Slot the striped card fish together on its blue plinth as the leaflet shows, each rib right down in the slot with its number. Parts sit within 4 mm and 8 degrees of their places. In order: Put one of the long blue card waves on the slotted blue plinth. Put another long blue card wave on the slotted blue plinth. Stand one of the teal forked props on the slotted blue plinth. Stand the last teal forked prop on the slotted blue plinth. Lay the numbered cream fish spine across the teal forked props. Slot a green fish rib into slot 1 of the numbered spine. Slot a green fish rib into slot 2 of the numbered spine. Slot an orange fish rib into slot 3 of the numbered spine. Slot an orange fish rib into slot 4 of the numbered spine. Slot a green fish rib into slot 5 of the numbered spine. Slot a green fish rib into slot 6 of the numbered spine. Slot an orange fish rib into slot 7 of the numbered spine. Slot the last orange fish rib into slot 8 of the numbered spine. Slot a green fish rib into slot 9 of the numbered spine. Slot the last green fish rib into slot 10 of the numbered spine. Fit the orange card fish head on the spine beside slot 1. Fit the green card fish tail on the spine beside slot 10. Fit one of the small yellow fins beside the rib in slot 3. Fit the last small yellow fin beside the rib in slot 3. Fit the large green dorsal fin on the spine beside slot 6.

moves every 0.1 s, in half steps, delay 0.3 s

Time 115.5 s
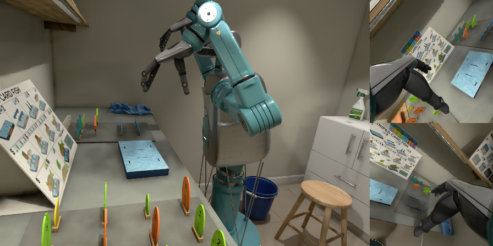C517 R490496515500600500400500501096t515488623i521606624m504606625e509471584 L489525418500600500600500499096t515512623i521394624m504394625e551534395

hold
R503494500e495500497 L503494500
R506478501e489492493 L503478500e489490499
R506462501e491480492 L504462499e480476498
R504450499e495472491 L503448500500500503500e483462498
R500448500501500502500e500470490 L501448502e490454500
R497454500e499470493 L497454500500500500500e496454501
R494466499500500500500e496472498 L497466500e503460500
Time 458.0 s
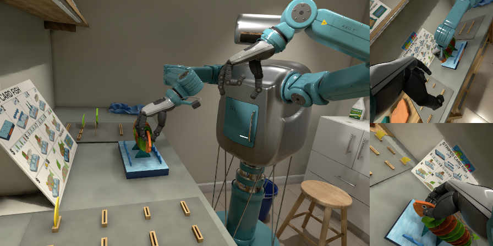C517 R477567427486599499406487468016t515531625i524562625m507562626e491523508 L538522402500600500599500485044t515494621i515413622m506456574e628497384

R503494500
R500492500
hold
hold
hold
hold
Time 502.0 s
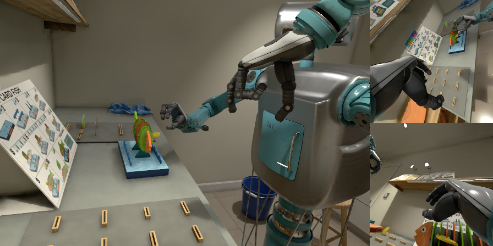C517 R491555435475521405462408490022t515528624i524565625m507565625e540558546 L533522348500600500592500461044t515494621i515413622m506456574e616497309

R493496465515470480500
R494496464517472479500
R496496463518474478500
R495496461523478477500
R495496461528484478500
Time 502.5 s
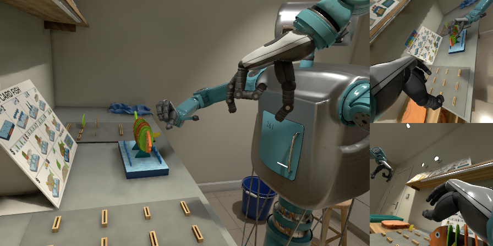C517 R490553426507531405454417470022t515528624i524565625m507565625e526546540 L533522348500600500592500461044t515494621i515413622m506456574e616497309

R495496461530488476500
R495496461530492476500
R496496460530498476500
R496496460529504479500
R497498461529508479500
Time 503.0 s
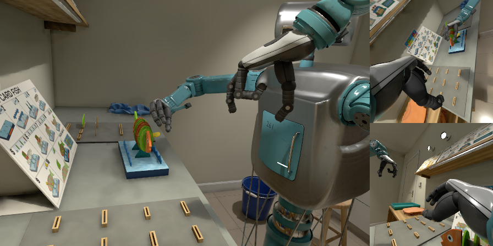C517 R490553416530546417445437445022t515528624i524565625m507565625e515529531 L533522349500600500592500461044t515494621i515413622m506456574e616497309

R497498461529512479500
R499500460528518480500
R500506462526522482500
R500512464523526484500
R499516467520528487500
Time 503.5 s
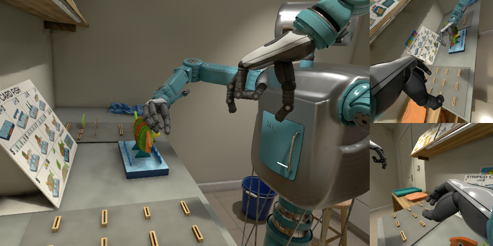C517 R489553407536560429432465436022t515528624i524565625m507565625e511511519 L533522348500600500592500461044t515494621i515413622m506456574e616497309

R501518466518532488500
R501518466516532488500
R502518468511534491500
R502520470508536494500
R502522470503538495500
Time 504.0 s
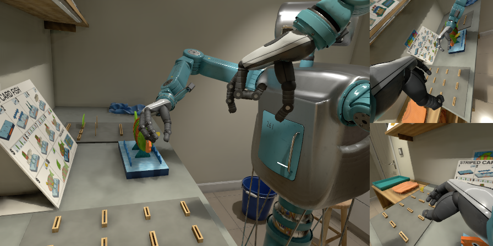C517 R488557397528568433414487451022t515528624i524565625m507565625e508508509 L533522349500600500592500461044t515494621i515413622m506456574e616497309

R500520472500540497500
R502520473500538497500e496530447
R503520475500534497500e499520447
R502514480502526499500
R502510486500518500500
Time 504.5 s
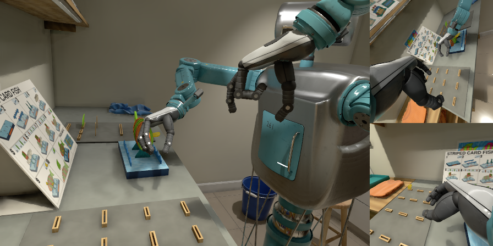C517 R488562390509570429402494482022t515528624i524565625m507565625e506518498 L533522348500600500592500461044t515494621i515413622m506456574e616497309

hold
R502502499500502500500
hold
R500500500
hold
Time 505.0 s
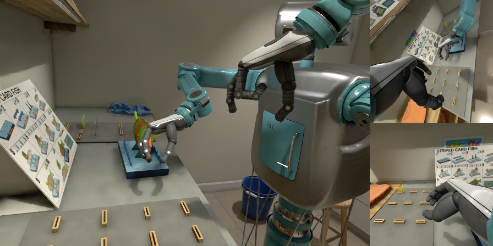C517 R488565386498570429400495499022t515528624i524565625m507565625e506520491 L533522348500600500592500461044t515494621i515413622m506456574e616497309

B504499503
B514499511
B529498521
B542498531
B552497539
B558497543
B559497543
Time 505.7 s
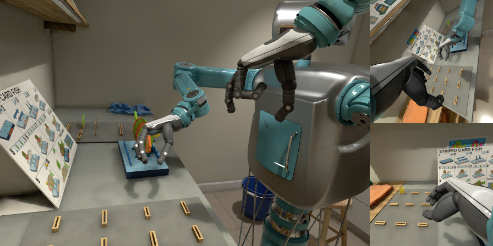C517 R483565378500570429400495494022t515528624i524565625m507565625e493520482 L530522343500600500594501465044t515494621i515413622m506456574e614497306

B555498541
B547498535
B535498527
B521498516
R502498503
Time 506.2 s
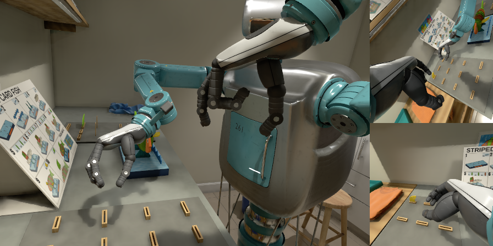C517 R465565348512570430402496479022t515528624i524565625m507565625e460520453 L517522321500600501598500480044t515494621i515413622m506456574e606497298

hold
hold
hold
hold
hold
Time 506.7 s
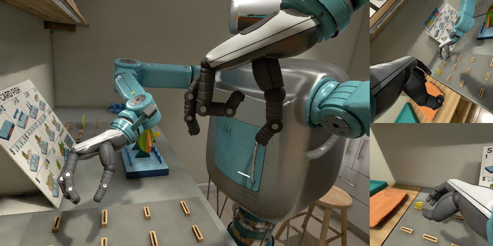C517 R462565341515570430403495475022t515528624i524565625m507565625e455520447 L515522315500600500599500484044t515494621i515413622m506456574e605497296

hold
R492504493
R480508485
R465516472
R453522460
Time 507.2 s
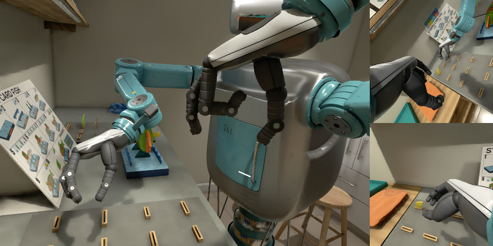C517 R462565341515570430403495475022t515528624i524565625m507565625e455521447 L515522315500600500599500484044t515494621i515413622m506456574e605497296

R450530453500498500500e514514466
R454532452e517514461
R468534456e519518462
R483534465
R494528477
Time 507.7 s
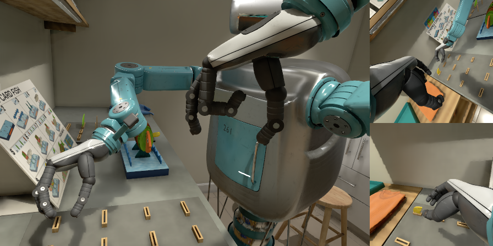C517 R451571331515571431404496474022t515528624i524565625m507565625e458524440 L515522315500600500599500484044t515494621i515413622m506456574e605497296

R500518487
hold
R500502497
hold
R500500500
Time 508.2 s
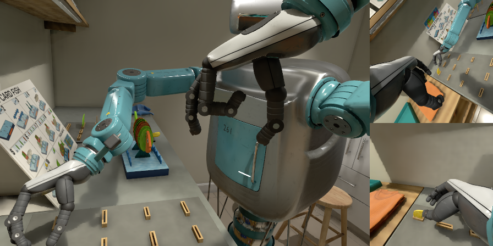C517 R448578325515571431404496474022t515528624i524565625m507565625e461528435 L515522315500600500599500484044t515494621i515413622m506456574e605497296

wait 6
R501500502
hold
R500500500
hold
hold
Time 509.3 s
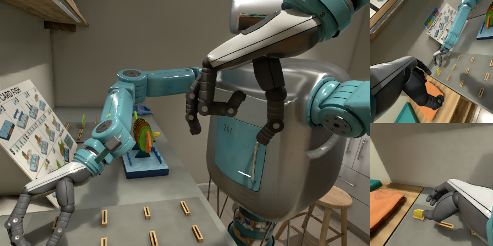C517 R448578325515570431404495474022t515528624i524565625m507565625e461528435 L515522315500600501599500484044t515494621i515413622m506456574e605497296

R502504496t500505500i500495500m500496500
R504510492
R506518485502502499500t500505500i500494500m500495500
R508524481t500504500i500494500m500495500
R508526478t500504500i500494500m500495500
R505524481t500504500i500494500m500495500
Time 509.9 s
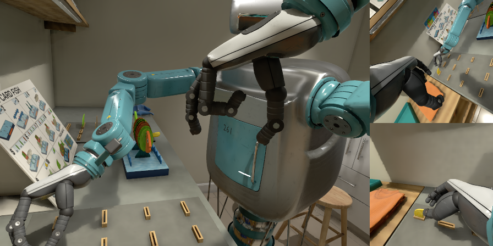C517 R449580323515571431403496475013t515533624i524560626m507561625e462530433 L515522315500600500599500484044t515494621i515413622m506456574e605497296

R505522483t500504500i500494500m500495500
R504520486t500505500m500495500
R501516489t500505500m500498500
R502512493t500503499i499497499
R502506496t500504498i499496498m499499499
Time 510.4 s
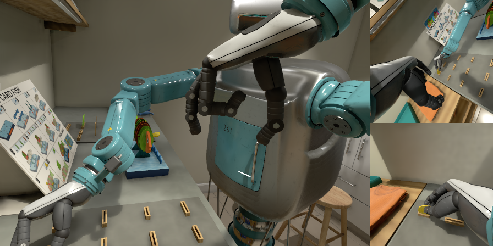C517 R450586318515571431403496475001t515538625i524552626m507554626e466534428 L515522315500600500599500484044t515494621i515413622m506456574e605497296

hold
Ri499497499
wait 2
R499500498
R499498498
R497492500e499488498
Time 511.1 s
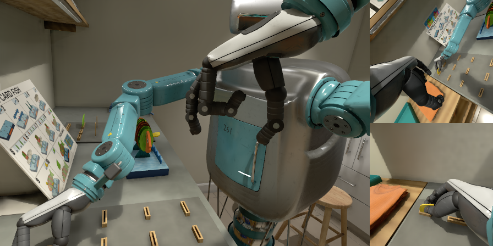C517 R451587317515571431403496475000t515538624i524552626m506554625e467536427 L515522315500600500599500484044t515494621i515413622m506456574e605497296

R497482500e494482499
R498468501e492476503
R498462507500500497500e487472510
R496456524503500490500
R498464545506498482500
R496474569509498473500
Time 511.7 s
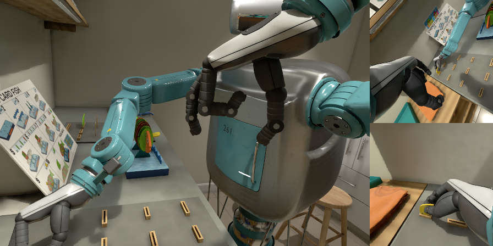C517 R450583317515571431403496475000t515538624i524552626m506554625e466531427 L515522315500600501599500484044t515494621i515413622m506456574e605497296

R497484587511498466500
R496488595511498463500e462464584
R496490598513496462500
R496492598513496462500
R496492598513496462500
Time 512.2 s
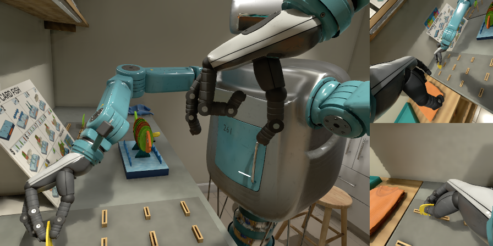C517 R450575333531570436405518475000t515538624i524552626m506554625e456522444 L515522315500600501599500484044t515494621i515413622m506456574e605497296

R497492599513498462500
R497492599513498462500
R497494599513496462500e496502575
R494494599513496462500
R496494598513496462500
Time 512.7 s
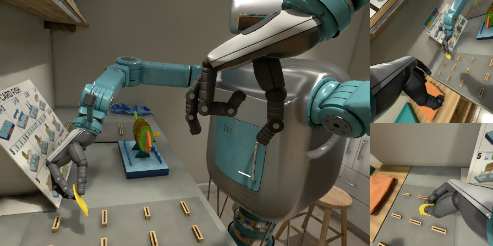C517 R450573359554562443417551477000t515538624i524552626m506554625e452519467 L515522315500600501599500484044t515494621i515413622m506456574e605497296

R497494599513496462500
R497494599513496462500
R497494599513498462500
R497496599515498460500
R497496599513496462500e512504544
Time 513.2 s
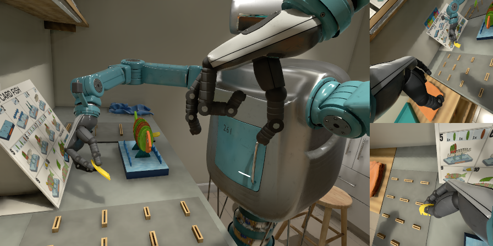C517 R450570385574546450440578482000t515538624i524552626m506554625e453522485 L515522315500600501599500484044t515494621i515413622m506456574e605497296

R497498599513496462500
R497496599513498462500
R497496599513498462500
R497496599513496462500
R499500592511496463500
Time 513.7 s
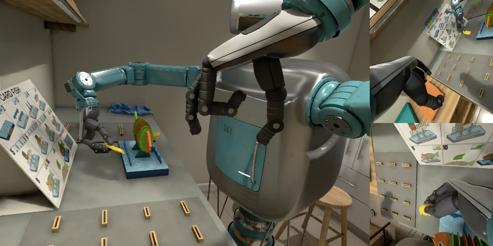C517 R451568411586524456470595491000t515538624i524552626m506554625e457524497 L515522315500600501599500484044t515494621i515413622m506456574e605497296

R501506581511498468500
R500518558508498478500
R502526534504498486500
R501526514
R501520504
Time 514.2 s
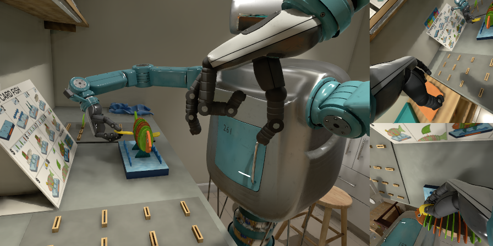C517 R451567434591500458500600500000t515538624i524552626m506554625e460527504 L515522315500600501599500484044t515494621i515413622m506456574e605497296

R501512502
hold
hold
hold
hold
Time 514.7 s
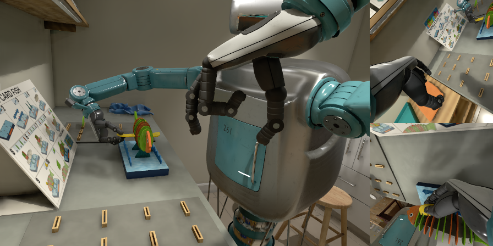C517 R451572437591497459504600501000t515538624i524552626m506554625e460528503 L515522315500600500599500484044t515494621i515413622m506456574e605497296

R504498499512500498500e495488494
R507496499520498497500
R513496500518498496500
R515500503512500498500
R515500506
R513500507t502504499m500498499
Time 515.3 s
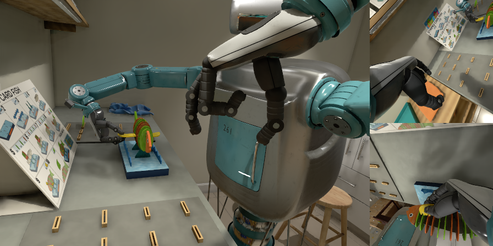C517 R453571437591499459506599511000t515538624i524552626m506554625e459526502 L515522315500600501599500484044t515494621i515413622m506456574e605497296

R509502505
R505504503
R503504500
R503504500
hold
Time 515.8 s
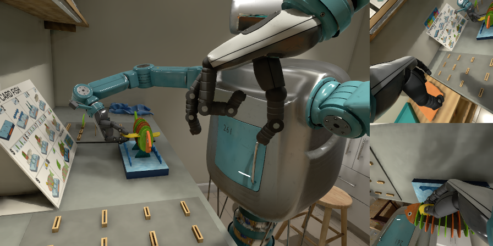C517 R456572438591500459506599514000t515538624i524552626m506554625e460526505 L515522315500600500599500484044t515494621i515413622m506456574e605497296

R501500502502500503500
R501496502506500508500
R501494502510500513500
R503494500502500512500
R503494500492500509500
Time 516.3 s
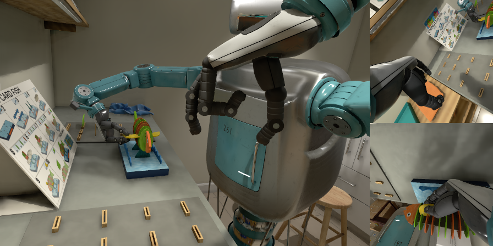C517 R456572439591503459503599516000t515538624i524552626m506554625e460526506 L515522315500600500599500484044t515494621i515413622m506456574e605497296

hold
hold
hold
hold
hold
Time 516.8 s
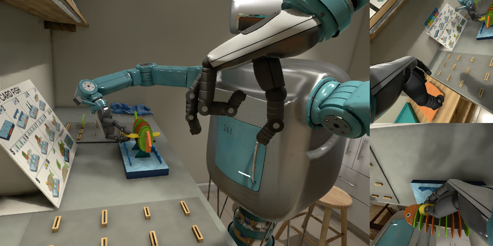C517 R457571439591509459497599514000t515538624i524552626m506554625e462524508 L515522315500600500599500484044t515494621i515413622m506456574e605497296

R501498502498500504500
R503496500497500510500
R503496500
R504498502498500504500
R505500503500498500500
R507500502
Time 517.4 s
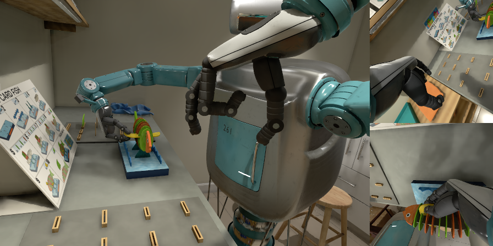C517 R457571439590512459493599513000t515538624i524552626m506554625e463524510 L515522315500600500599500484044t515494621i515413622m506456574e605497296

R506500501502500499500
R504500502
hold
hold
Rt500504499
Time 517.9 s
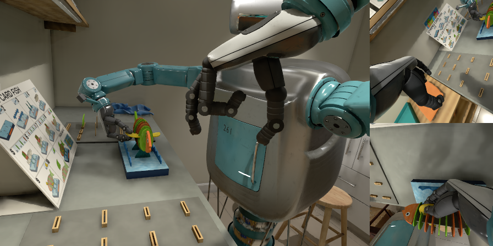C517 R458571439590512459493599513000t515538624i524552626m506554625e463524510 L515522315500600500599500484044t515494621i515413622m506456574e605497296

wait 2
Rt500502499i500499499m500499499
Rt501500500i500501500m500499500
Rt500499500m500501500
Rt500498500i500502500m500502500
Rt500498500i500502500m500503500
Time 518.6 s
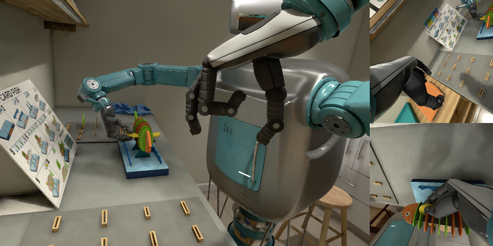C517 R458571439590512459493599513001t515537624i524552626m506554625e463524511 L515522315500600500599500484044t515494621i515413622m506456574e605497296

Rt500497500i500503500m500503500
Rt500496500i500508500m500505500
Rt500498500
Ri500504500
hold
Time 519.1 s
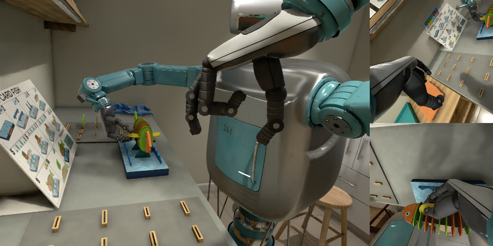C517 R458571439590512459493599513009t515534624i524557626m506558625e463524511 L515522315500600500599500484044t515494621i515413622m506456574e605497296

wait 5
R502498499
hold
R500500500
hold
hold
hold
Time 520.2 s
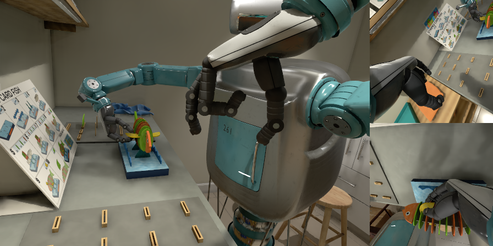C517 R459570439590512459493599513013t515533624i524561626m506561625e463524511 L515522315500600500599500484044t515494621i515413622m506456574e605497296

R497500500t500496500i500505500m500505500
R493500501
R484498502498500501500
R473498508m500501500
R460496511500498503500
R452494513499496506500
R445492505498492517500
R445492498497488525500
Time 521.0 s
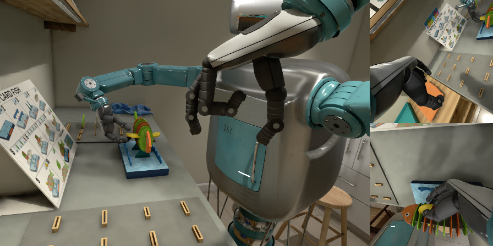C517 R454570441590513459492599513022t515529624i524566626m506565625e462524508 L515522315500600500599500484044t515494621i515413622m506456574e605497296

R444494491498484530500
R447496488498482532500
R448496485496482534500e488480472
R448494485496482534500
R449494487497482535500
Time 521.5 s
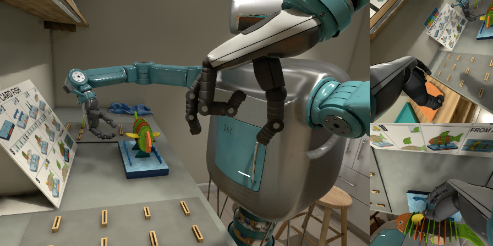C517 R440569441590529468473596509022t515529624i524566626m506565625e458522501 L515522315500600500599500484044t515494621i515413622m506456574e605497296

R449496487497482535500
R449496487497482535500
R449496487496482534500
R452496487496482534500
R456496489496484531500
